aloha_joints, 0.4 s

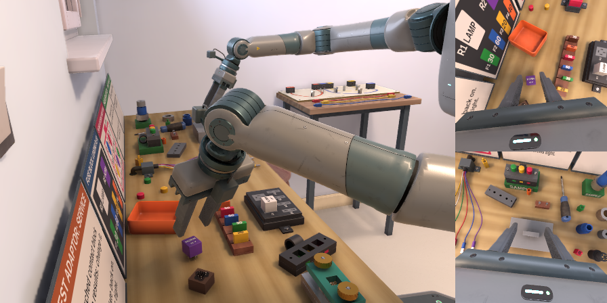R joints 66 73 -67 86 -100 58 7, 687 -588 95, 50 6 -86, 10 -99 -1, 72. L joints 63 29 -51 76 -107 78 -26, 780 151 75, 25 -44 -86, -87 -50 0, 46. Torso joints 687. Camera 794 761 435, -13 -93 -34, -99 15 -3
[1.095, 0.512, -0.895, 1.327, -1.865, 1.360, -0.445, 0.36, 1.151, 1.273, -1.178, 1.504, -1.747, 1.021, 0.123, 0.56, 0.687]

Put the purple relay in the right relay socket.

[1.079, 0.503, -0.902, 1.291, -1.867, 1.336, -0.484, 0.36, 1.151, 1.273, -1.178, 1.505, -1.748, 1.021, 0.124, 0.56, 0.687]
